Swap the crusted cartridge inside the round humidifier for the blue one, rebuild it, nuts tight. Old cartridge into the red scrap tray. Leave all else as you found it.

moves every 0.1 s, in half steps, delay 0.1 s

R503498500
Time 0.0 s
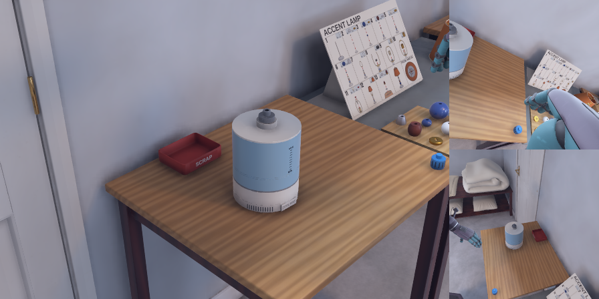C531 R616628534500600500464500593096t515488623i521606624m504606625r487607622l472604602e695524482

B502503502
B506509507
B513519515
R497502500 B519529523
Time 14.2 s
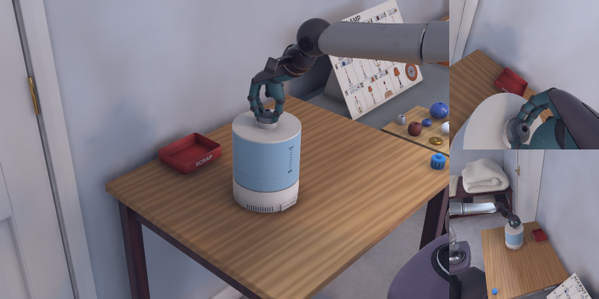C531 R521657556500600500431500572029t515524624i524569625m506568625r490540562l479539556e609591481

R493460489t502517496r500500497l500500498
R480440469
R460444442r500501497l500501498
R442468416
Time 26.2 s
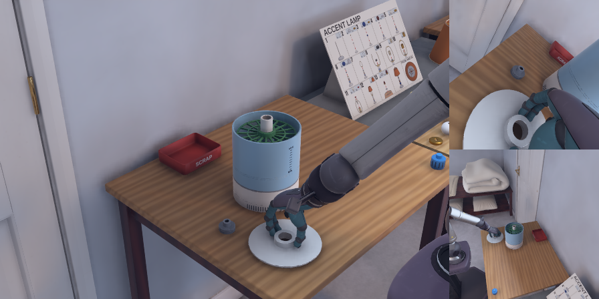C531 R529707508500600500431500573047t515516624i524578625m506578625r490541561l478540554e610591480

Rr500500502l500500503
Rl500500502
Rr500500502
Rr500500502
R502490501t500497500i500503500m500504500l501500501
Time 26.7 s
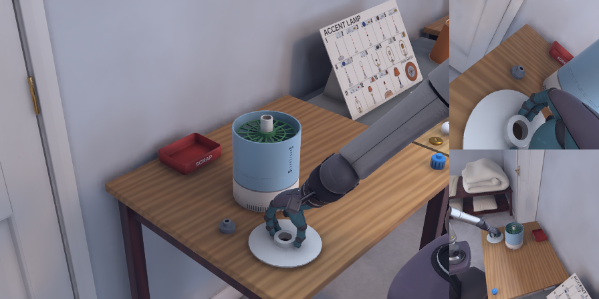C531 R529707508500600500431500573047t515516624i524578625m506578625r490541564l478540558e610591480

R502476501
R501448503r500499501l500499501
R501414503l500499501
R500382504m500499500
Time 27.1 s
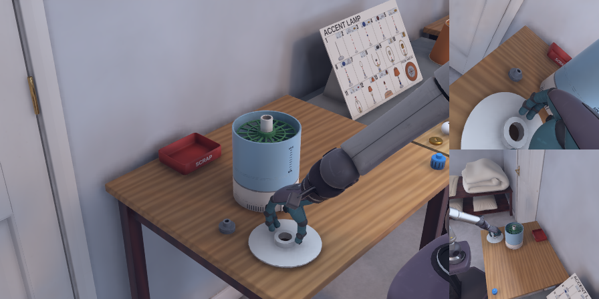C531 R529703508500600500431500573053t515513624i524581625m506581625r490541565l479539559e612591479

R500362511
R499354521i500499500e579508479
R497354535t500501500
R493360551
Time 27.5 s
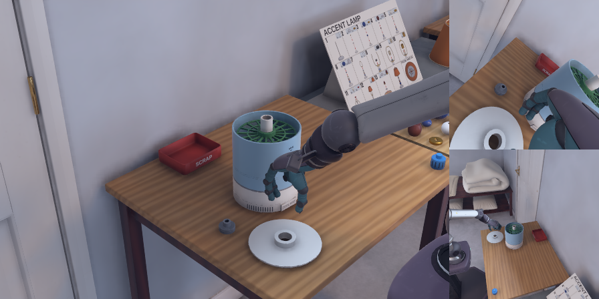C531 R529682510499600500432499573052t515513624i524580625m506580625r490540566l479539560e626591475

R491366569
R488378587
R486392604
R482410620
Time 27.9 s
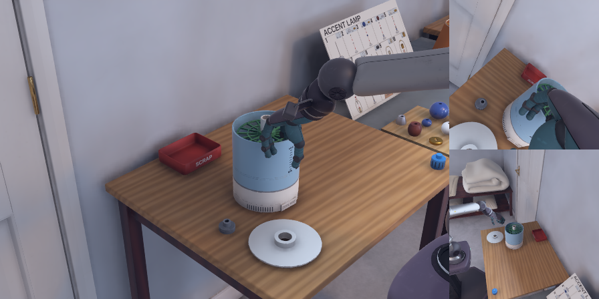C531 R526659523500600500431500573052t515513624i524580625m506580625r490540566l479539560e629592474

R480430631
R478458637
R479490640
R482522620
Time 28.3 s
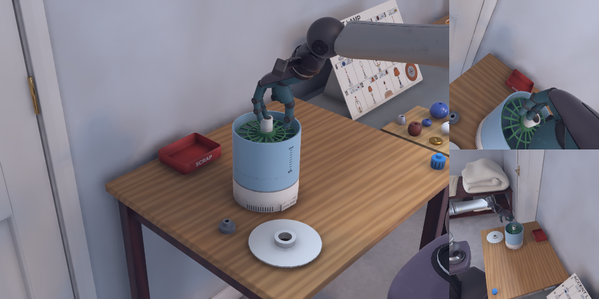C531 R523651544500600499431501572052t515513624i524580625m506580625r490540566l479539560e618591478

R487548589
R495556554
R499550525
R503534510
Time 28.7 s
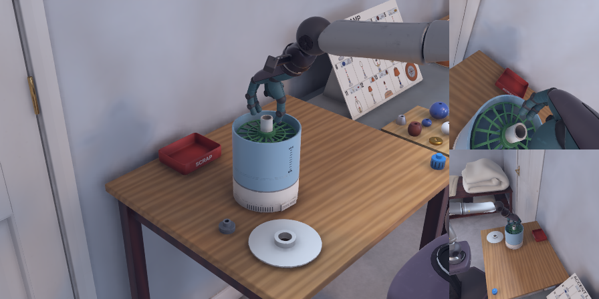C531 R521659555500600499431501572051t515513624i524580625m506580625r490540566l479539560e609591482

R503518503
hold
hold
hold
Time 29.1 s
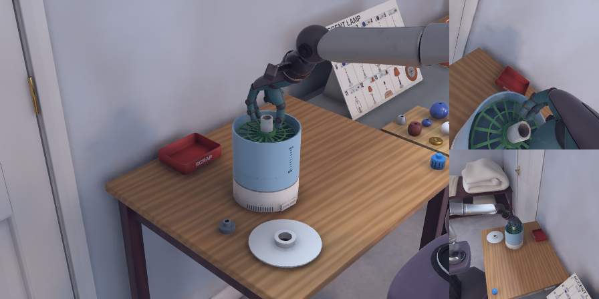C531 R521661556500600500431500573051t515513624i524580625m506580625r490540566l479539560e608591482

hold
R503506499
R503516499
R503524499t500505500i499497500m500498500l500500499
R502528501i500495500m500496500l501500500
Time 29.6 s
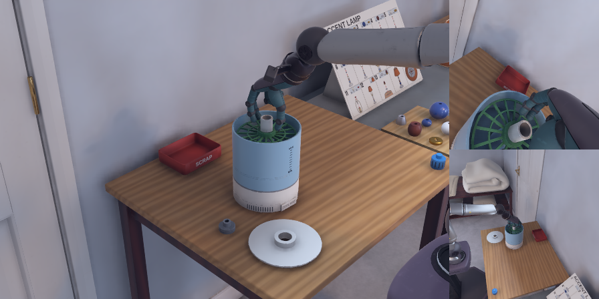C531 R521663556500600500431500573050t515514624i524579625m506580625r490540566l479539560e608591482

R502526501i500495500
R503522499t500504500i500495500m500496500
Ri500495500m500496500
Rt500503500i500495500m500496500
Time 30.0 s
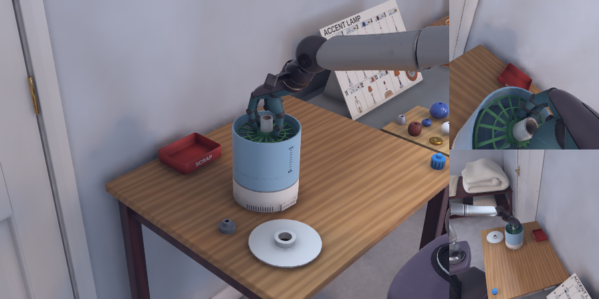C531 R521667556500600500431500573039t515520624i524573625m506575625r490540566l479539560e607591482

Rt500503500i499500500m500496501
Rt500499500i500501500m500496501
Rt500501500i500498500m500501500
Rt501507499i500495499m500498499r500500499l500501499
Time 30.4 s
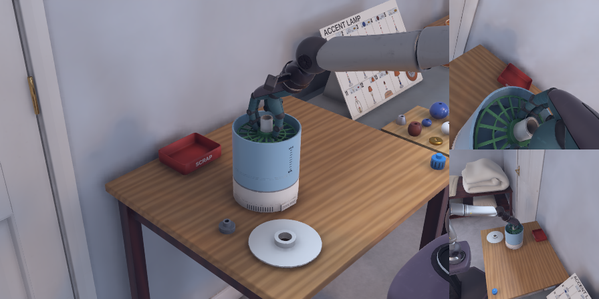C531 R521667556500600500431500573038t515519624i524573626m506572626r490540566l479539560e607591482

Rt501515497i499492498m500495498r500500497l500500497
Rt501518496i499491498m500492498
R502494501r500500497l501500497
R502480501i499490499r500500497l501501497
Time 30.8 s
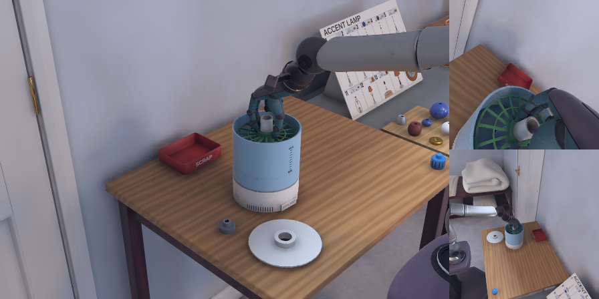C531 R521667556500600500431500573035t515521624i524571625m506572625r490540563l479539557e607591482

R502460501
R502438501i499490498r500500497l500500498
R502434501l500500498
R503444499r500501497l500500498
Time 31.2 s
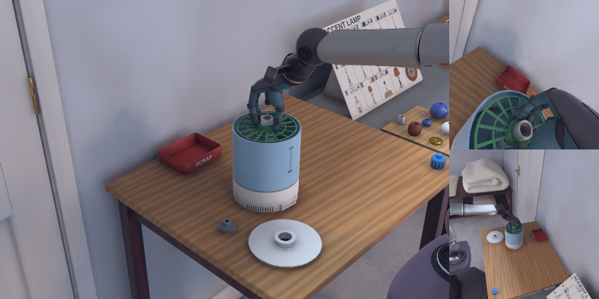C531 R521661556500600500431500573035t515521624i524571626m506571625r490540560l479540554e608591482

R503462499
R503478499
Rt502517497i499491498r499501499l500501499
hold
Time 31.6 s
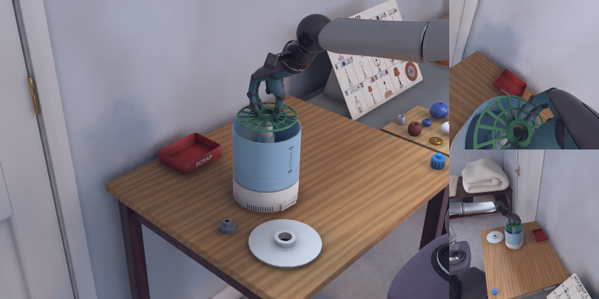C531 R521655556500600500431500573035t515521624i524571626m506571625r490541557l479540552e610591481

hold
Rr500501499l500501499
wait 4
Re505500508
hold
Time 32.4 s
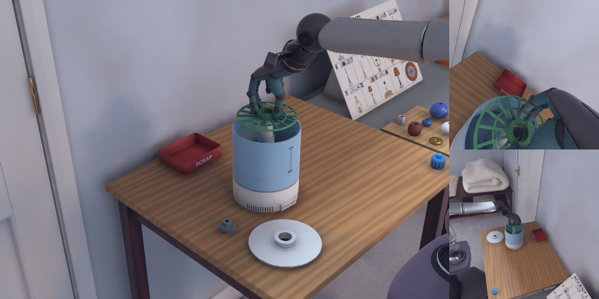C531 R521655556500600500431500573035t515521624i524571626m506571625r490542556l478542551e610591482

hold
R513488501e515500506
R526476499
R561464502
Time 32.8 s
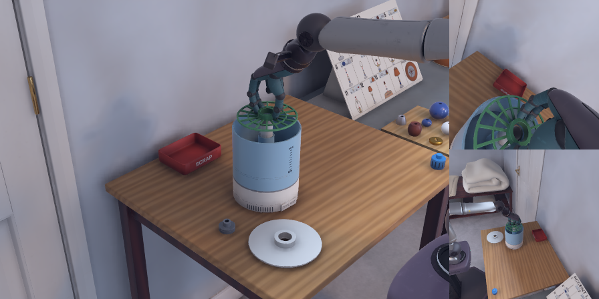C531 R521654556500600500431500572035t515521624i524571626m506571625r490542556l478542551e612591483

R595458502
R627466503t503517496i498491498r500501499
R643482505
R648510505
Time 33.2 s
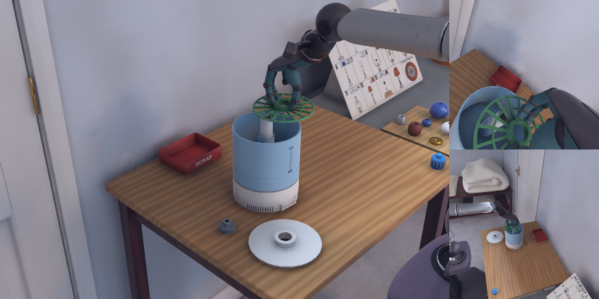C531 R536649556500600500431500573035t515521624i524571626m506571625r490543556l478542551e620591474

R642540505
R625574504
R604604503
R576626503
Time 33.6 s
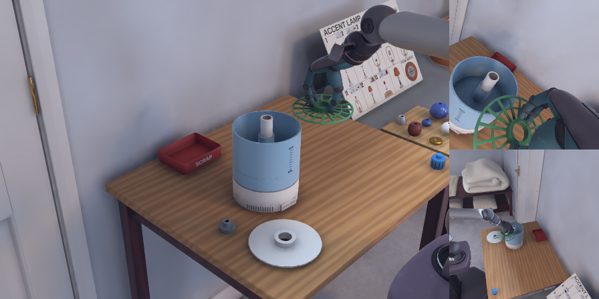C531 R555653557499600500431500572035t516521624i523571626m506571625r490543556l478542551e625592466

R551642502
R530648501
R515652499t500511498i500493499m500495499
R507652498t500513497i499492498m500495498
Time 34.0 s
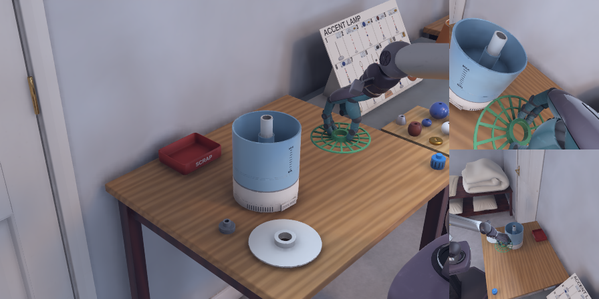C531 R565677557499600499431500572035t516521624i523571626m506571625r490543556l478542551e624592469

R504646500t501515497i499491498m500494498
R504630500t501517496m500493497
R504608500i499491498
R506580500
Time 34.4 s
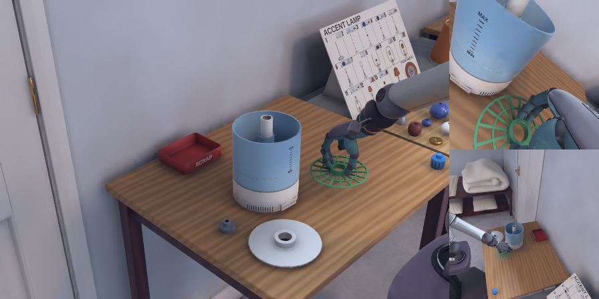C531 R565700557499600499431500572035t515521624i524571626m506571625r490543556l478542551e614591481

R504554500t501514497i499492498m500494499
R504530501t501511498i499493499m500496499
R503516499t500509498i499495499m500497499
Rt500503500i500498500m500499500
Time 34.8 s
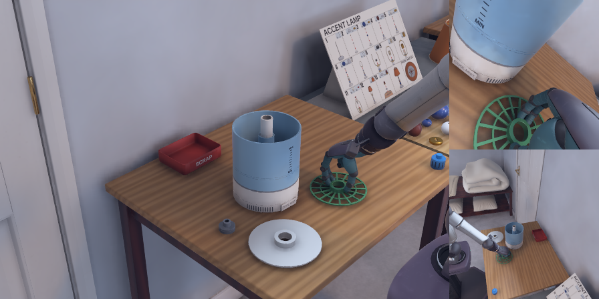C531 R566709557500600500431500573035t515521624i524571626m507572625r490543556l478542551e611591486

Rt500499500i500501500m500501500
Rt500497500i500503500m500503500
R500500500t500496500i500504500m500504500
hold
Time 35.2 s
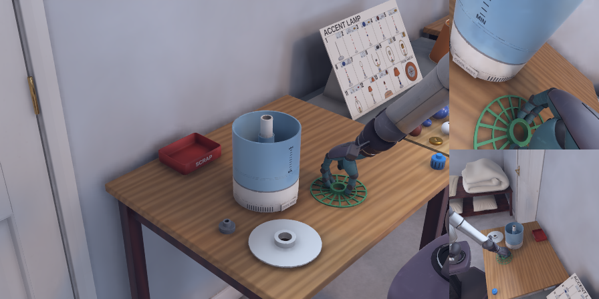C531 R566709557500600500431500573040t515519624i524573626m507574625r490543556l478542551e611591486

Ri500503500m500501500
hold
Ri500502500
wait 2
R501486498t500497500i500506500m500503500r500499502l500499501
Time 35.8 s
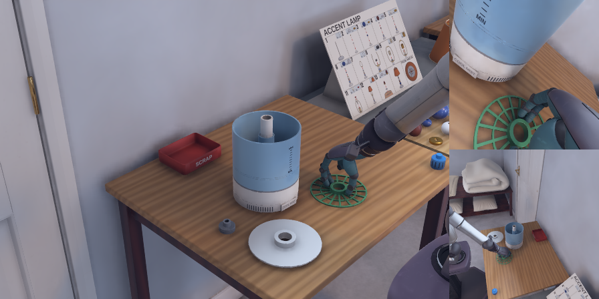C531 R566709557500600500431500573045t515516624i524577626m507576625r490543556l478542551e611591487

R500470500r500498506l501498505
R500436500t500498500i500503500m500503500r500499504l500499504
R500408500i500499500r500499506l500499503
R503380499r500499505l501498503
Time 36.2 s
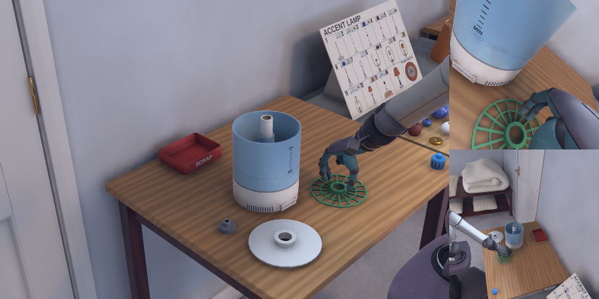C531 R565702557499600500431500572051t515514624i524581626m507579625r490541561l478540555e615591481

R504366500t500506500i500495500m500495500r500499505l501499505
R502360501t500505500i500495500
R494360500t500505500i500495500m500495500
R475364499t500502500i500498500m500499500
